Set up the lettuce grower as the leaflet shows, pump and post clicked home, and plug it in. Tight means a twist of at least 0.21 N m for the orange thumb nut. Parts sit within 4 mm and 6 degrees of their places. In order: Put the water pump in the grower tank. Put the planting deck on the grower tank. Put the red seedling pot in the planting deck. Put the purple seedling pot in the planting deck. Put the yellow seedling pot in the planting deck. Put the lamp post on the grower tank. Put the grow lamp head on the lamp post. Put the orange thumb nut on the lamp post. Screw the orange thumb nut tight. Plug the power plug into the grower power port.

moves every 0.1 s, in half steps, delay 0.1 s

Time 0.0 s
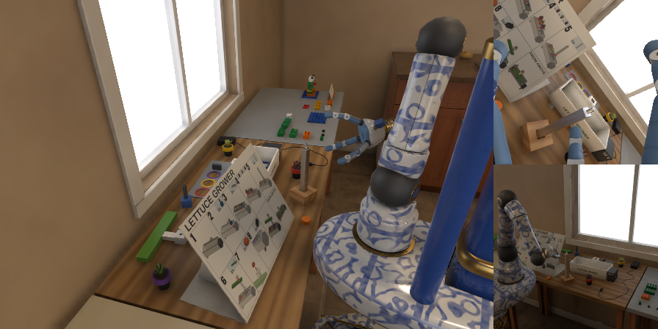C531 R562615480402517491487473595142t500418647i571541647m429541647e606537445

hold
R497496500500498497500t500506500i495497500m505497500
R496492501499494493500t500512500i490494500m510494500
R490484501494486486500t500511500i490494500m510494500
R484476502491476477500t500509499i491495499m509495499
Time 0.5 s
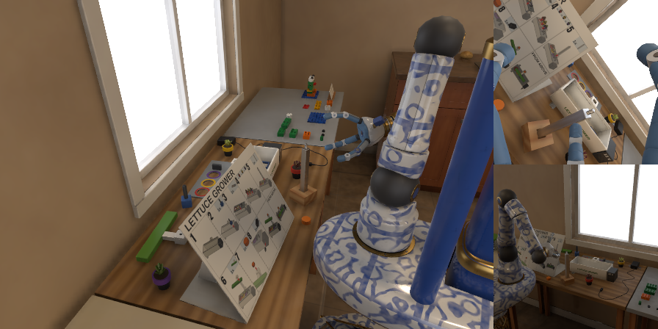C531 R562614480403520488483474595129t500427647i563536647m437536647e604537444

R479468504490468470500t500506500i491495500m509495500
R473464507488464466500t500505500i490495500m510495500
R468462513490462462500t500506500i490494500m510494500
R463460517491462458500t500507500i490494500m510494500
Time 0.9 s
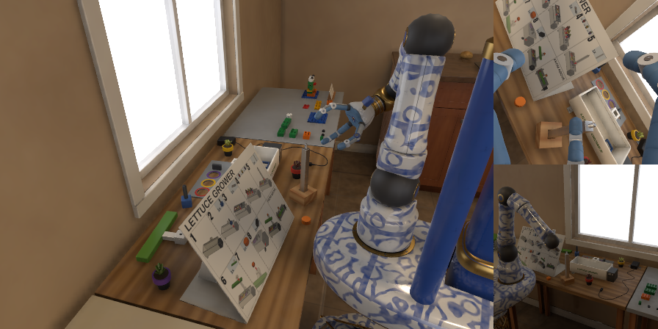C531 R557608480416540463456489589107t500436647i552530647m448530647e597535440

R458462523497464455500t500508500i490494500m510494500
R449464529504466453500t500508500i490494500m510494500
R437468533512468450500t500508500i490494500m510494500
R422472536521470450500t500508500i490494500m510494500
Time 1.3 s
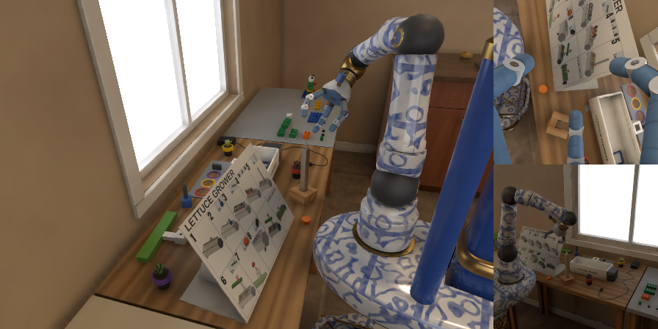C531 R548601485447564444433509573082t500445647i540523647m460523647e593535443

R407478535528474455500t500508500i489494500m511494500
R391486533534478460500t500511500i489494500m511494500
R381492526538484467500t500512500i490494500m510494500
R378498515539488477500t500512500i495497500m505497500e451518541
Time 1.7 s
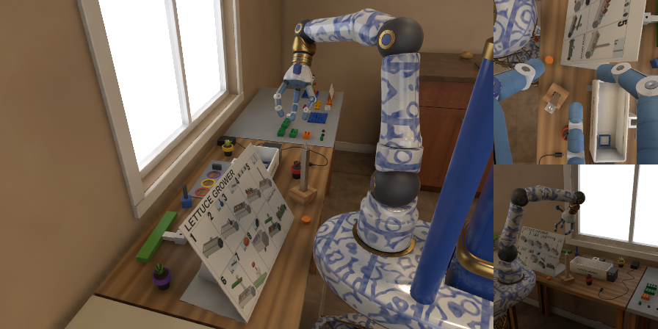C531 R529597492483587454424518563055t500457647i527516647m473516647e587538453

R377502502539488486500t500512500i497498500m503498500
R377504494540490491500t500503499i498499499m502499499
R380506483537492497500t500510496i485491493m515491493
R382506471535494504500t500503500i499500500m501500500
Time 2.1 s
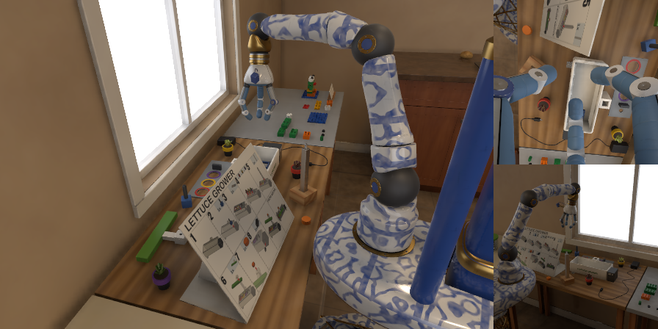C531 R503598493496598480421509560039t500468646i522513646m478513646e575542460

R387506464534494508500
R389506456533494510500t500501502i507504503
R392504447528496511500t500508497i491494495m510494495
R398502439526496517500t500502500i501500500m499500500
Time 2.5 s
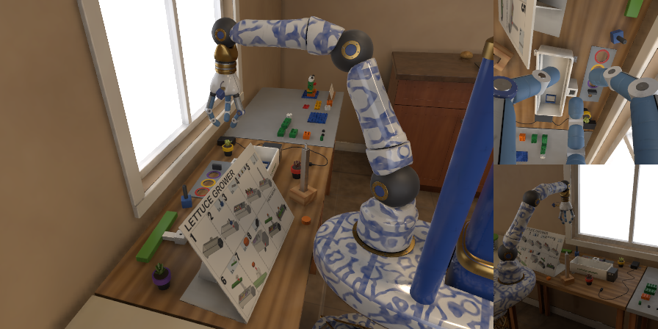C531 R479599485491600503418491557035t500473646i521512646m479513646e562544458

R405504434524494518500
R412506430521494518500i506504503e469506475
R423520436517496517500
R437540447513496515500
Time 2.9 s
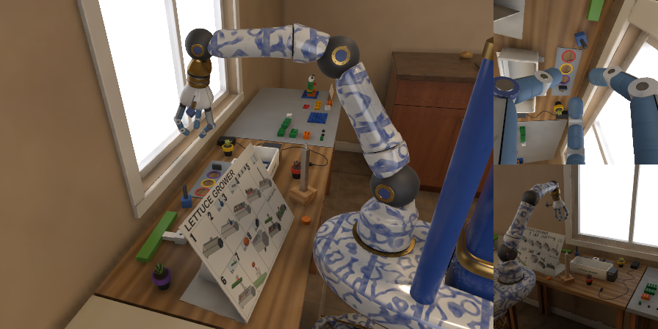C531 R458599471479596518419472551034t500475646i521512646m479512646e553546453

R457564464511498511500
R474586478507498507500
R489606489
R499618499
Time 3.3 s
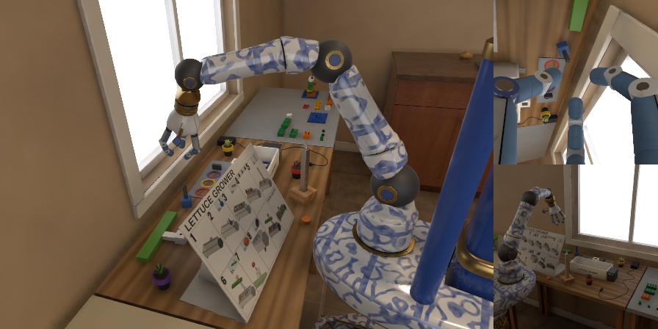C531 R450613464472593524420464548035t500474646i522513647m478512646e548548450

R503616503
R504600501e482516516
R504576501e486514514
R501548501e490510507
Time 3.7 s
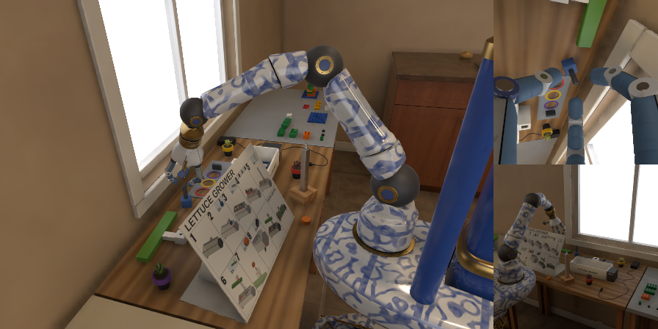C531 R450636464472593524420464548035t500474646i522513647m478512646e544551452

R501526499e494506503
hold
hold
hold
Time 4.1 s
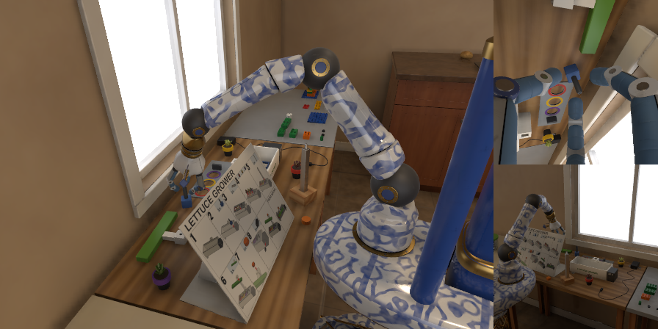C531 R450641463472593524420464548035t500474646i522513647m478512646e543552453

hold
B500499500
B501493503
B503482509
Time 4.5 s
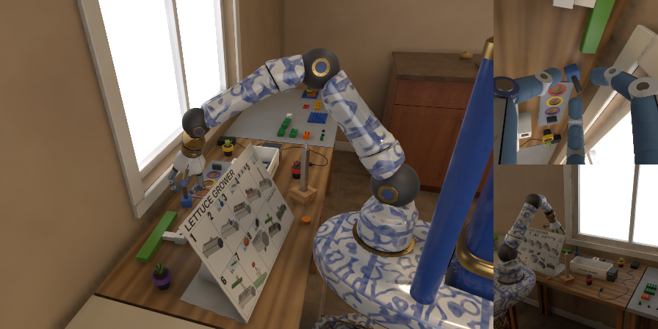C531 R450641464472593524420464548035t500474646i522513647m478512646e543552453

B505470515
B506460520
B508450525
B510443529
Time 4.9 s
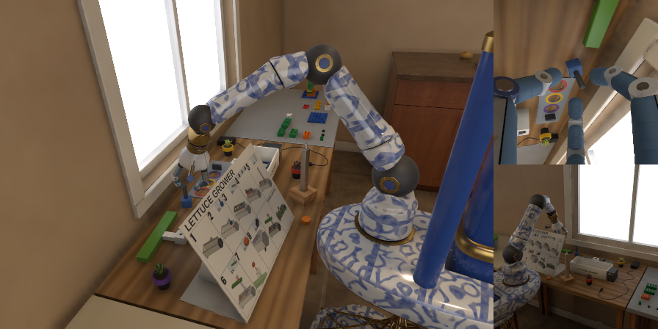C531 R453641469471593523418464544035t500474646i522513647m478512646e546552461

B511438531
B511436532
B511435532
B511438531
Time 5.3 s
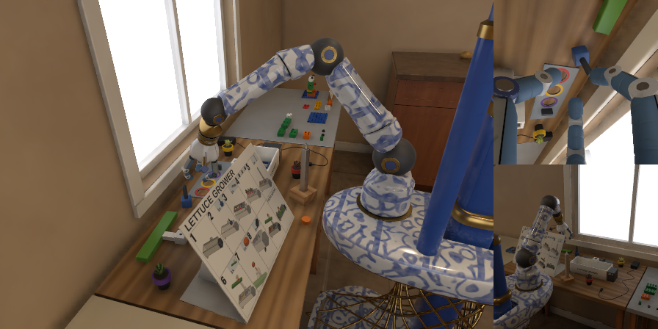C531 R459641480469593520414464536035t500474646i522513647m478512646e552552480

B510441529
B509448526
B507457522
R499500498 B505467517
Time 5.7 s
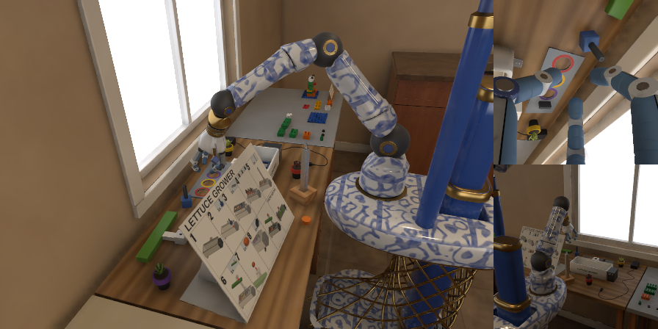C531 R463640491467593517412464529035t500474646i522513647m478512646e556552499

B503479510
R500500500501500502500 B501491504
R499500498
hold
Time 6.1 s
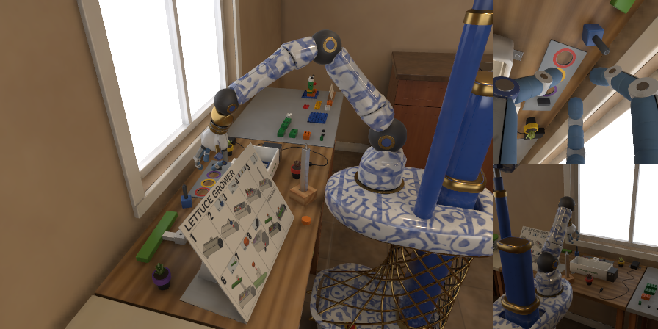C531 R464641495466593516411463527035t500474646i522513647m478512646e557552507

hold
hold
hold
R496502500497506502500
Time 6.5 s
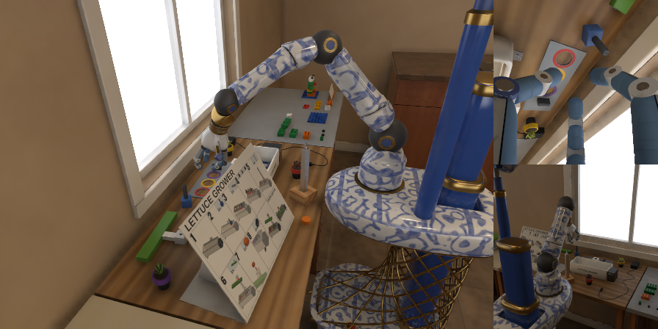C531 R464641494466593517411463527035t500474646i522513647m478512646e557552507

R488506503492514502500
R476510503485528507500
R466516502477542509500
R454520502471552510500
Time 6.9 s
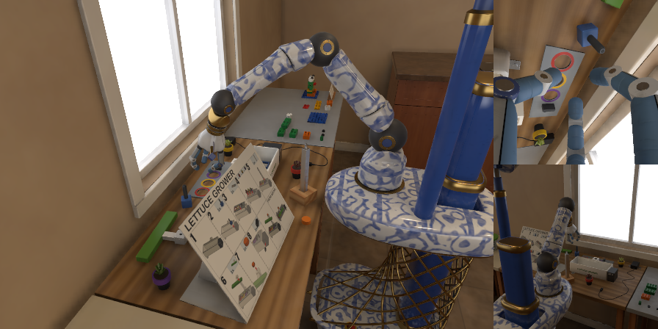C531 R460642495466593514418463543035t500474646i522513647m478512646e555554507

R448522503467560511500
R447524504465564512500
R448524506464562510500
R452520506467556508500
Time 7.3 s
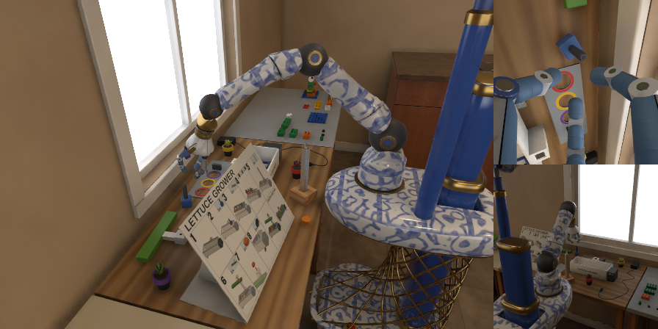C531 R449647495464593507448474581035t500474646i522513647m478512646e548561507

R458518504474548507500
R472512500481534504500
R484506500488520503500
R494502501494510501500
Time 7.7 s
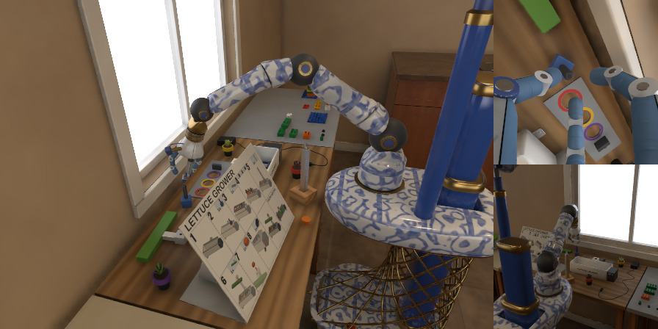C531 R442651495463593501477489597035t500474646i522513647m478512646e542568507

hold
R500500500
hold
R500502500
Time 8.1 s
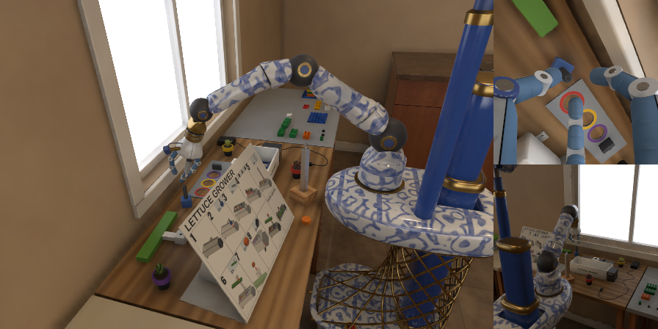C531 R441651496463593501479491597035t500474646i522513647m478512646e541568507

R500510500
R501522502
R499538503496498498500e490520515
R499550503e485528518
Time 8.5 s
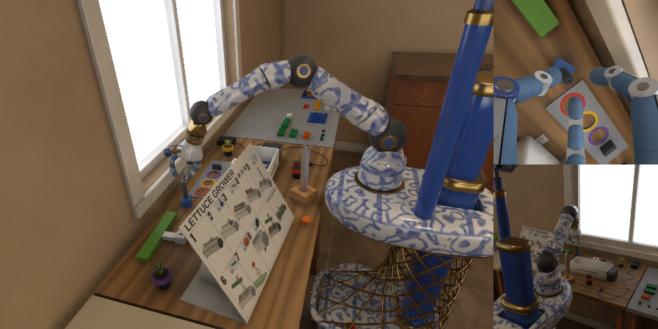C531 R441654496463593501479491597035t500474646i522513647m478512646e541569507

R499546503497500499500e488522512
R500536500497500499500e491516505
R501524502
R501516502
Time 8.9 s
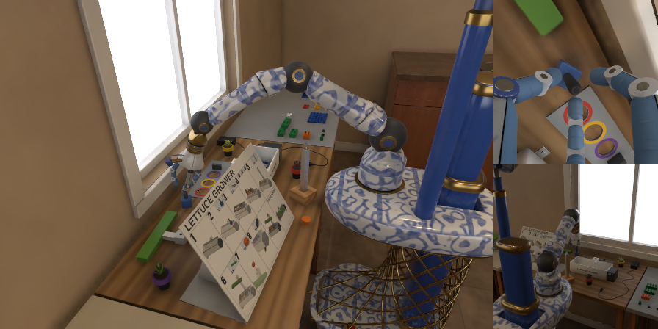C531 R441663496464593498479494597035t500474646i522513647m478512646e538574509

hold
hold
hold
Rt500505500i495497500m504498500
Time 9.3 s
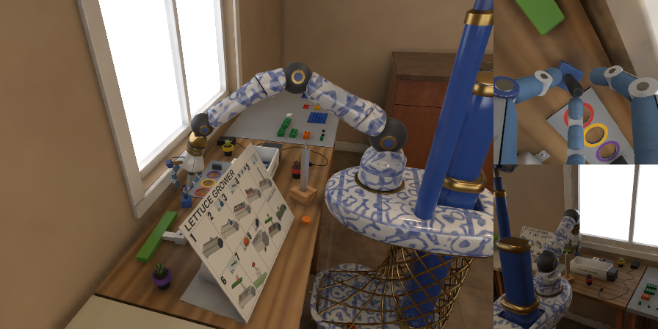C531 R441664496464593498479494597035t500474646i522513647m478512646e537575509

hold
Rt500505500i495497500m504498500
Rt500505500i495497500m504498500
Rt500505500i495497500m504498500
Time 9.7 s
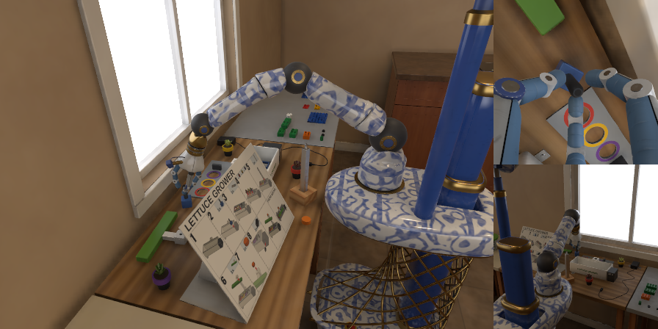C531 R441664496464593498479494597025t500480646i517510647m482510646e537575509

Rt500505500i495497499m504498500
Rt500505500i495497499m504498500
Rt500505500i495497500m504497500
Rt500503500i500499500m500499500
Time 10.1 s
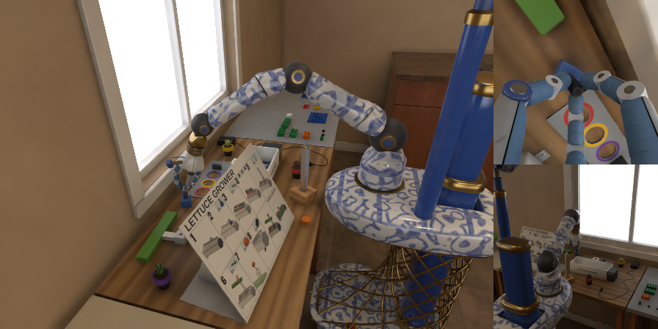C531 R441664496464593498479494597014t500486647i512507647m486508647e538575509

Rt500513493i483490489m517490489
Rt500526482i468482472m532481473
Rt500534473i460477457m540477458
R500498500i462478460m539477460
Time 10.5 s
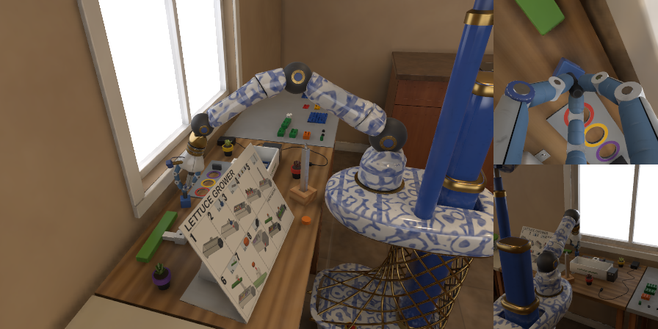C531 R441664496464593498479494597008t500489645i509506645m488508646e537575509

R500496500t500531476m539476460
R503484501
R509468504500502500500
R533458515500506500500
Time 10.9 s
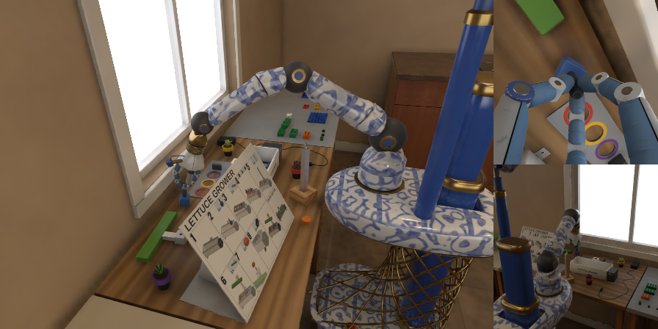C531 R441662496464593498479494597008t500490645i509506645m488509645e538574509

R561452528499510498500
R584448538501512497500
R590448541501514497500
R593450542500514496500
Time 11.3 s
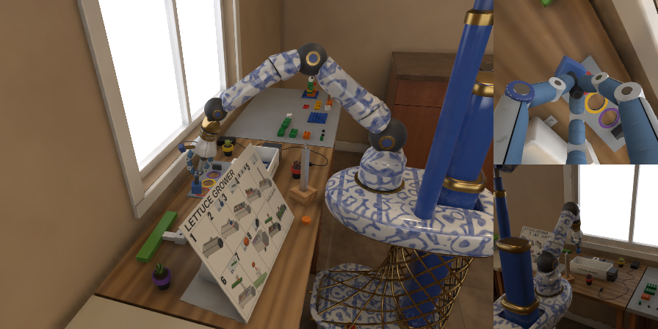C531 R455652503464593501486493599008t500490645i509506645m488509645e548561511

R593450542500514496500
R593450542500514496500
R591452543500514496500
R586460546501514497500
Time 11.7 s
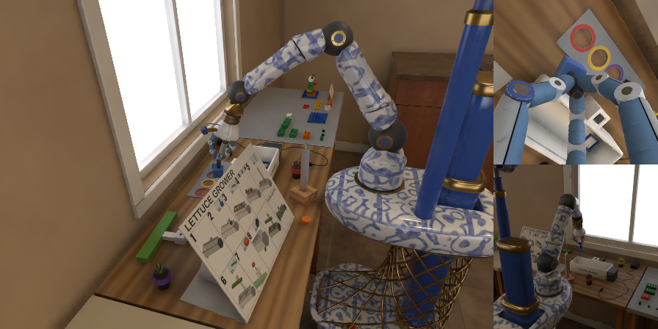C531 R474642512466594504496494600008t500490645i509506645m488509645e565547511

R582472551499514498500
R578486556499514498500
R571500563499514498500
R565516568502514499500i463478462m538475460e535490507
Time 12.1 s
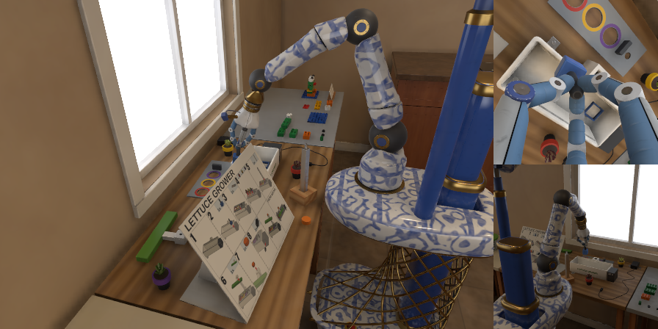C531 R491637523467594508506494600008t500490645i509506645m488509645e581539508

R559530574502514499500
R553540580500514500500
R550548582499514503500
R546550580501514502500
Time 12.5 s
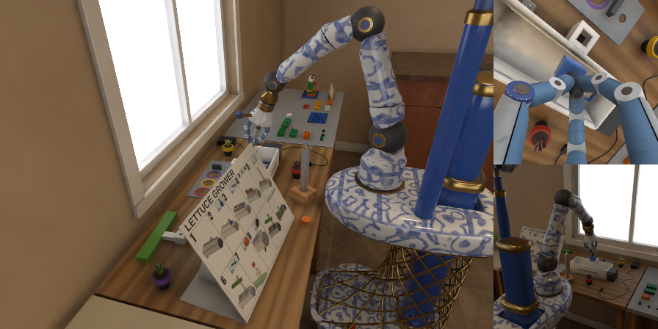C531 R503644539468594511516494598008t500489645i509506645m488508645e586538511

R541546571501512502500
R531534556501510502500
R522522536
R511510519502504499500
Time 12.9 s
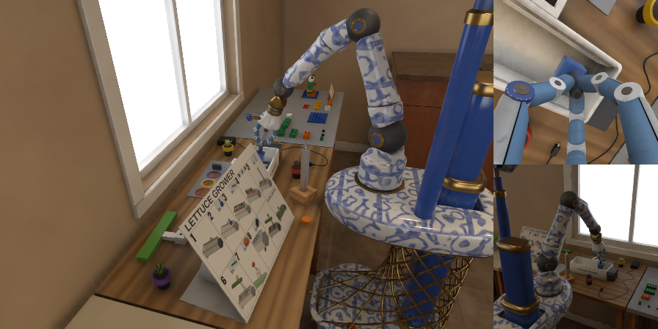C531 R511653553467593514524494597008t500489645i509506645m488508645e586540518

R504504507
hold
hold
R500502504499500498500
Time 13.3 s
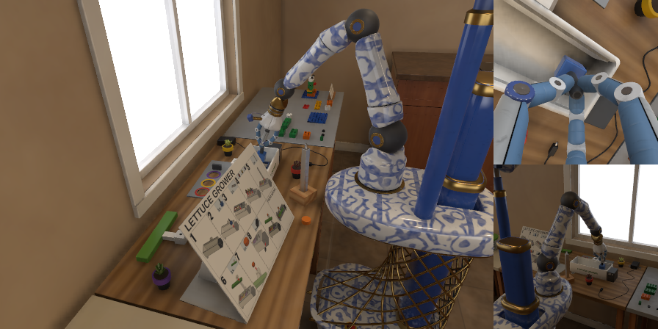C531 R512654555468593515525494597008t500489645i509506645m488508645e586541519

R500508507499500494500
R499516514496502489500
R499522517495502484500
R500524516495502484500
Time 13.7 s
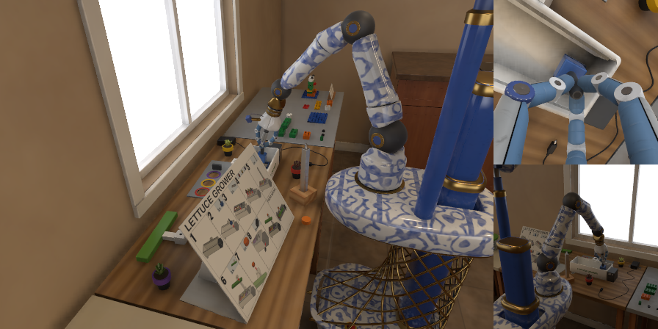C531 R512657557473596513526494597008t500489645i509506645m488508645e583542521

R500522512496502489500
R501518506i463479462m538474459
R501516502
R502520499
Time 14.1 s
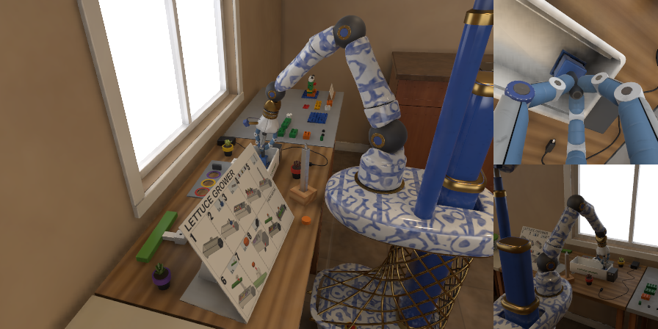C531 R512661559480597511526495596008t500489645i508506645m488508645e579546525

R499524498
R499524498
R502530499m538474461
R500532500i463477461m538476461
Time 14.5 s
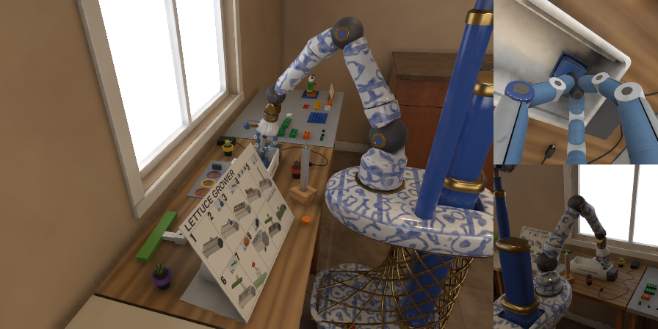C531 R512664559479597511526494596007t500490644i508506644m488508645e577547526

R500532500
R500532500
hold
hold
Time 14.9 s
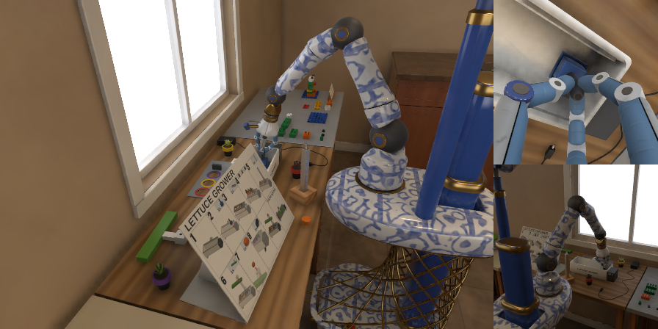C531 R512664559479597512526494596007t500490644i509506644m488509644e576547526

R500528500
R500522500
R500512500
R500502500
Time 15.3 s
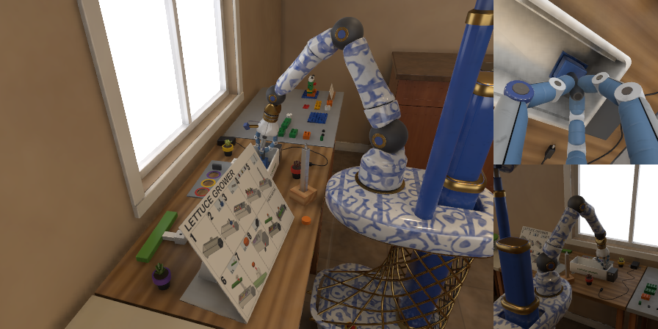C531 R512664559479597511526494596007t500490644i508506644m488509644e577547526

R499498498
R499494498e508498505
hold
hold
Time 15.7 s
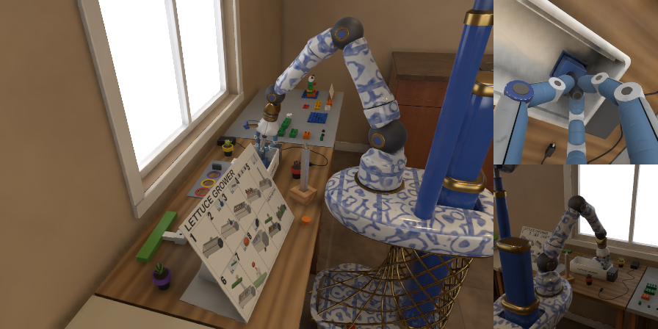C531 R512664559480597511526495596008t500490644i508506645m488508645e577547526

hold
R502498499t500517490i478487484m523486484
R502500499t500499500i499500500m501500500
Ri501500500m499500500
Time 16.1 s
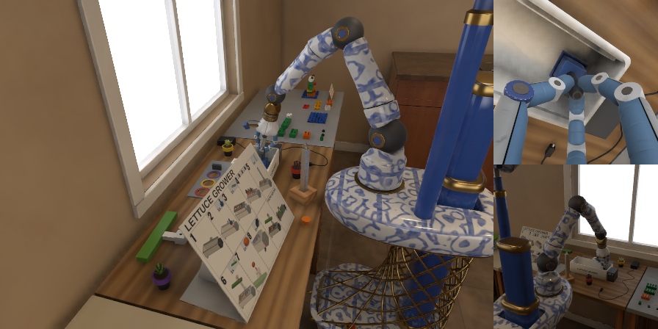C531 R512664559480597511526495596009t500489645i509506645m488509645e578547527

R499500498t500499500i501500500m499500500
R499494498t500499499i501500499m499500499
R500488500t500498499i501500499m499500499
R500474500t500490501i510505500m492504500
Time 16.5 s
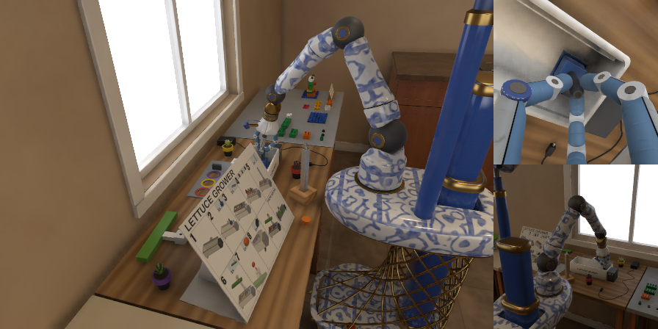C531 R512663559480597511526495596014t500487644i511508646m485510646e578547526

R500462500t500488502i513507501m489505501
R496450500501500502500t500490502i511505501m492504501
R483444499502500503500i505502501m497501501
R447462497501500506500
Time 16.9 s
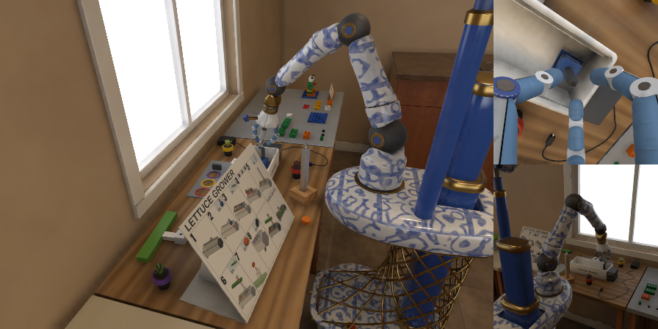C531 R511654559479597511526494596037t500475646i523513646m476514646e581544523

R411484495501500506500t500499500
R393500497502500508500t500499500
R390502496505500509500
R391504493503500510500
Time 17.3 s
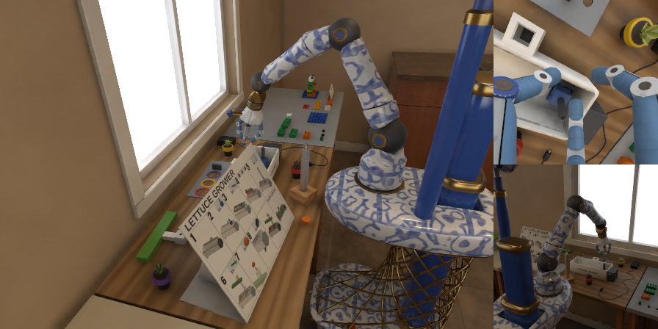C531 R492650558474596513526495596038t500474646i523514647m476514647e574547524

R392510495503500510500e438546514
R402530496503498510500
R415548495503498510500
R440550497
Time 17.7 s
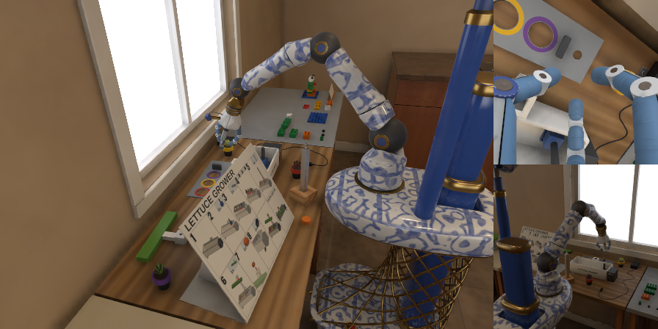C531 R471655557469594514526494596038t500473646i523514647m476514647e561557527

R461540498503500505500
R484522500
R493508500
hold
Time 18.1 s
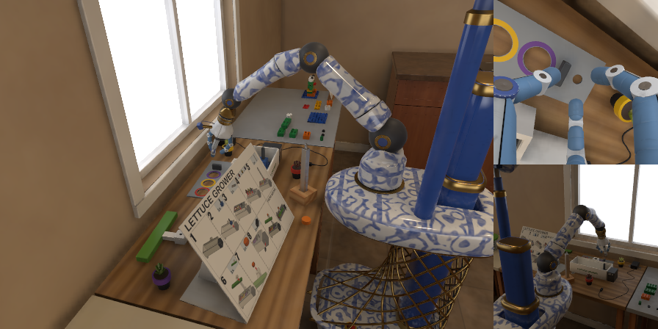C531 R463661556467593515526494596038t500473646i523514647m476514647e553564527

hold
R503508501498500501500
R503520501496500500500
R503538501495500499500
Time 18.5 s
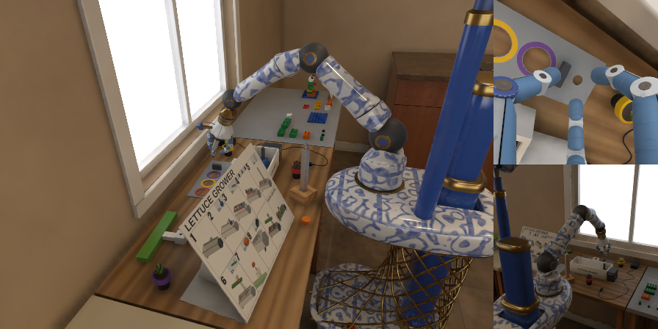C531 R464663556466593514526495596038t500473646i523514647m476514647e553565527

R502550499493498500500
R502552499493498500500
R502546499495500499500
R500532500497500499500
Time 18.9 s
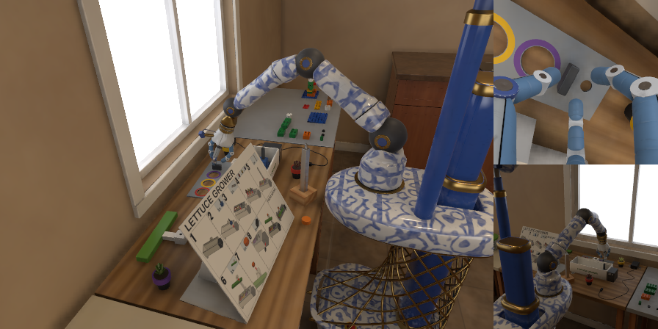C531 R464673556467594510526499597038t500473646i523514647m476514647e551570531

R500520500
hold
hold
hold
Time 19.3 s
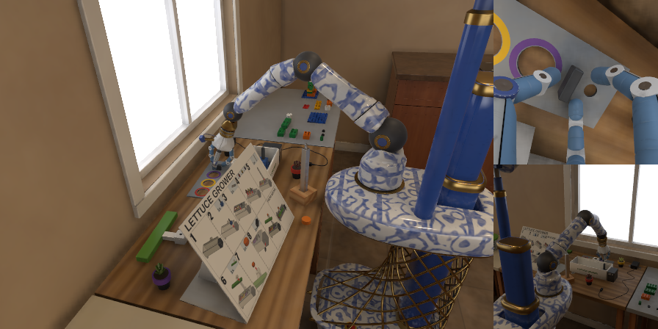C531 R464676556467594509526500597038t500473646i523514647m476514647e549572532

Rt500505500i496498500m504497500
hold
Rt500505500i496497500m505497500
Rt500505500i496497500m505497500
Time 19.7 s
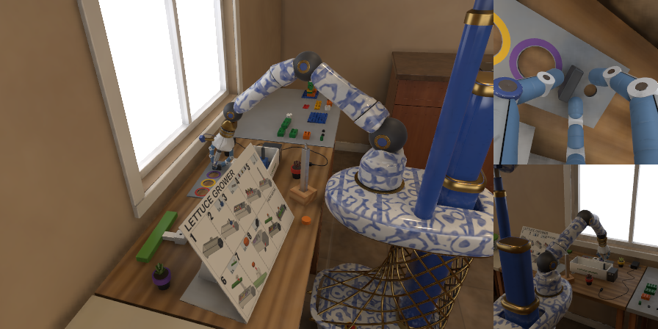C531 R464676556467594509526500597030t500478646i520512647m479512647e549572532

Rt500505500i496497500m505497500
Rt500505500i495498500m505497500
Rt500505500i495498500m505497500
Rt500501500i495498500m505497500
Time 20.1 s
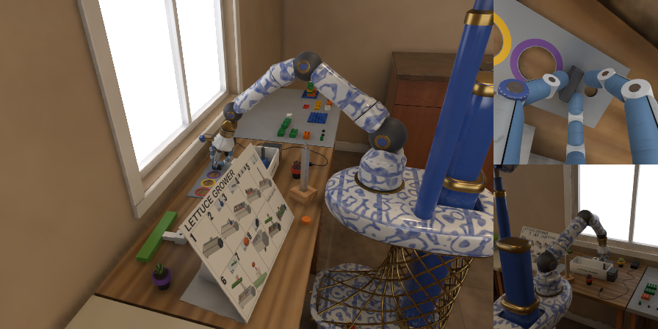C531 R464676556467594509526500597019t500483647i516509647m485509647e549572532

Rt500499500i495497500m500500499
Rt500502499i499499499m502498498
Rt500517492i484490489m519488488
Rt500530481i469481473m533480473
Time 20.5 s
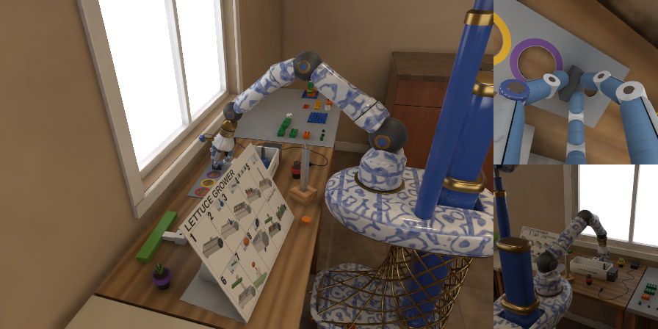C531 R464676556467594509526500597015t500483647i512508647m487508646e549572532

Rt500537472i463477461m538476460
Ri470477467m532477466
R500498500i469478465m531476467
R500496500t500535474m533477463
